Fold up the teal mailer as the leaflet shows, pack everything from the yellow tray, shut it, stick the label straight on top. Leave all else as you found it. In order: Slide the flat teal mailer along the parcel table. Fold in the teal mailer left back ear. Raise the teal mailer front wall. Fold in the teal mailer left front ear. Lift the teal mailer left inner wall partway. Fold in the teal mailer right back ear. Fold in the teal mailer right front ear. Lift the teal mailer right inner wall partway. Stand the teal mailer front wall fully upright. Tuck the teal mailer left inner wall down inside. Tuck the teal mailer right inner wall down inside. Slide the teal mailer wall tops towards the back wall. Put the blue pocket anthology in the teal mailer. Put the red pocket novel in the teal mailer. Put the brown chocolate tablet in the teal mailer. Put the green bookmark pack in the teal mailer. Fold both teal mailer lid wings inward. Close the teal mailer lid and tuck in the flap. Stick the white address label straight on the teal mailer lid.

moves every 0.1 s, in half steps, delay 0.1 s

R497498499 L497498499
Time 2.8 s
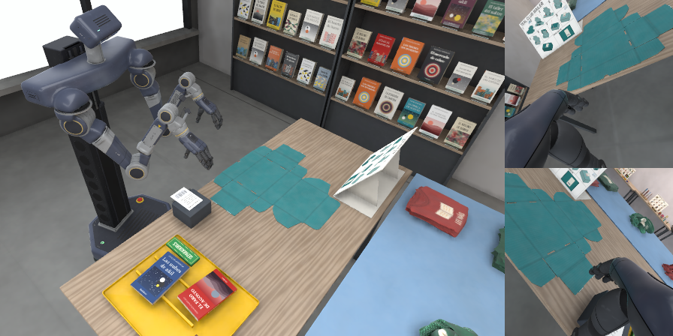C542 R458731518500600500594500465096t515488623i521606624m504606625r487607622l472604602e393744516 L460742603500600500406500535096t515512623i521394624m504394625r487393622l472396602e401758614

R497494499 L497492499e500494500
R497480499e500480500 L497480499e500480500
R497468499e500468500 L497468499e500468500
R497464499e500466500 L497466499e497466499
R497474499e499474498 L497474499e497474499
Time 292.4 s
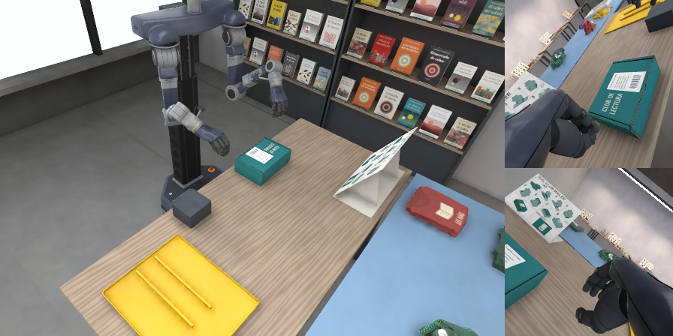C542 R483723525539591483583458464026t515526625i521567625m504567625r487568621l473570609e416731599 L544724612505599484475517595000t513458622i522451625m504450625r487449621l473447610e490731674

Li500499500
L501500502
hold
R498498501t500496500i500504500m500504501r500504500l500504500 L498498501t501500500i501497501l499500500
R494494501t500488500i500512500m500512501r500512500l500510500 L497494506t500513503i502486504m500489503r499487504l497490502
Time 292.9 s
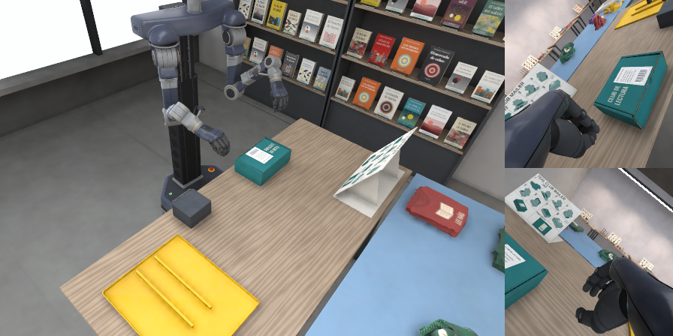C542 R483723525539591483583458463026t515526625i521567625m504567625r487568621l473570609e416731599 L545723616506598484472517594000t513458623i522452625m504450625r487449621l473447610e490731674

R488490500t500480500i500520500m500520500r500517501l500519500 L498492513t500537504i503463504m499468505r499466505l494469501
R486488499t500475500i500525500m500525500r500522500l500520498 L499490514t500549500i500447499m500450501r499454501l500453493
R487490498t500477500i500524500m500526500r500523500l500519494 L498490513t501540497i501457496m500461498r501465498
R487490498t500481498i500516499m500519500r500517499l500515494 L498490513t501523496i497476495r502482497
R486490499t500489498i500509498l499511495 L499490514m500489497r501488497l502492496
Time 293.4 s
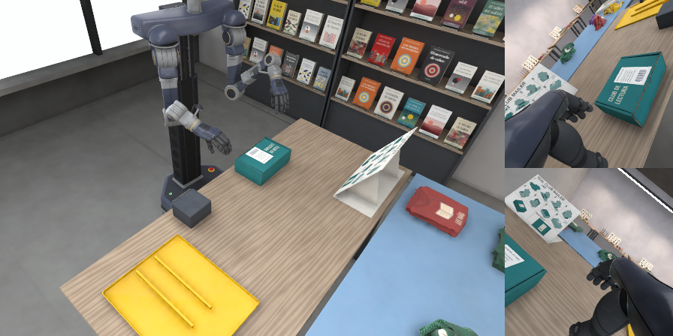C542 R481721525539591483583458464089t515496625i521600626m504600626r487598622l473597606e417731598 L545721619506598483472517594093t514508624i525398626m503401627r487402624l471400605e491731673

R486488499r500507500 L499488514
R487488498 L499488514
R487490498 L498490513t501499500i499500500
R487490498 L498490513
R487490498 L499490514m501500500
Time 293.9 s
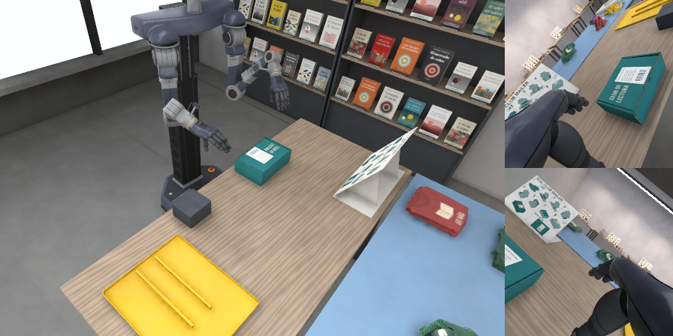C542 R477718524539591483583458464096t515488623i521603625m504606626r487607622l472605602e417731596 L545718622506598483472517594096t515512623i522394624m503394625r487393622l472395602e492731672

R488490500 L499490514
R491492501
hold
hold
hold
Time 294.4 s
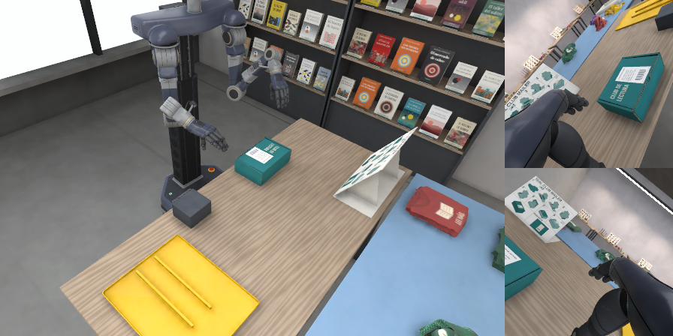C542 R475717524539591483583458464096t515488623i521603625m504606626r487607622l472605602e418731595 L545717624506598483472517594096t515512623i521394624m504394625r487393622l472395602e493731671

hold
hold
hold
hold
hold
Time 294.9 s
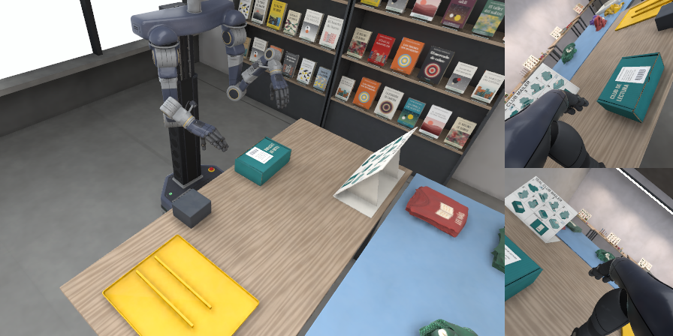C542 R475717524539591483583458464096t515488623i521603625m504606626r487607622l472605602e418731595 L545717624506598484472517594096t515512623i521394624m504394625r487393622l472395602e493731671

hold
hold
hold
hold
hold
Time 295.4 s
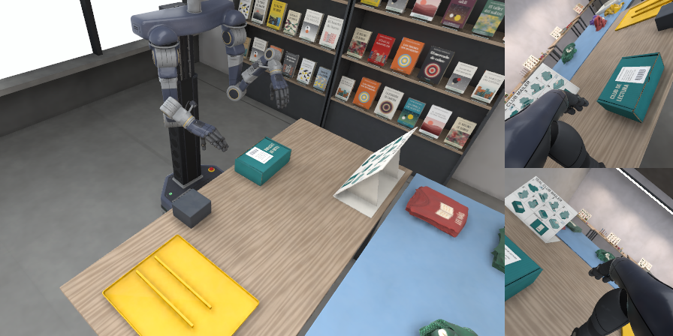C542 R475717524539591483583458464096t515488623i521603625m504606626r487607622l472605602e418731595 L545717624506598484472517594096t515512623i521394624m504394625r487393622l472395602e493731671

done
